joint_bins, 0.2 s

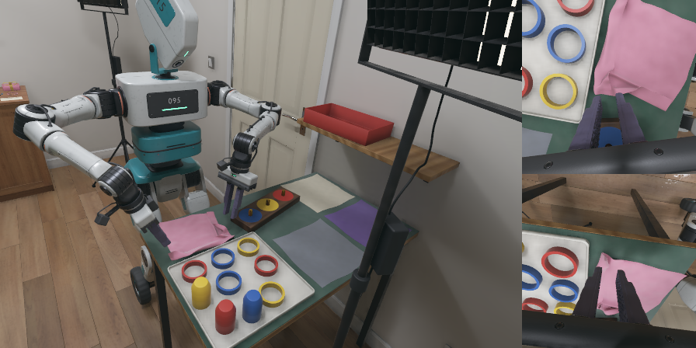R joints 100 44 -116 79 -56 63 111, 534 -211 89, -2 40 -92, -100 -1 2, 24. L joints 86 18 -90 75 92 -80 -13, 531 29 97, 0 -18 -98, -94 -34 6, 24. Torso joints 337. Base. Camera 1251 -425 723, -69 55 -48, 59 80 8

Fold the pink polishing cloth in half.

126 147 124 153 113 95 136 47 128 128 128 128 128 128 128 47 128 128 128 128
